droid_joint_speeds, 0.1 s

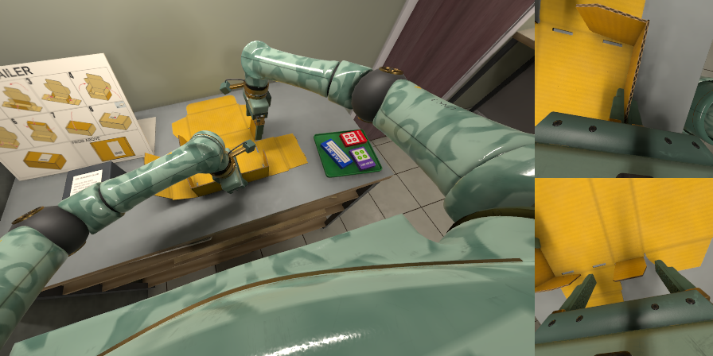R joints 78 17 -79 59 105 -96 -21, 595 -112 69, 1 11 -99, 100 1 1, 104. L joints 59 18 -79 98 80 -88 12, 419 -26 17, 6 -31 -95, -100 -2 -5, 3. Torso joints 310. Base. Camera 137 -19 546, 45 -14 -88, -30 -96 0

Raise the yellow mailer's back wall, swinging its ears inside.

[-0.06, 0.11, -0.03, 0.26, -0.04, 0.03, 0.14, 0.06, 0.00, 0.00, 0.00, 0.00, 0.00, 0.00, 0.01, 1.00, 0.000, 0.000, 0.000, 0.00]
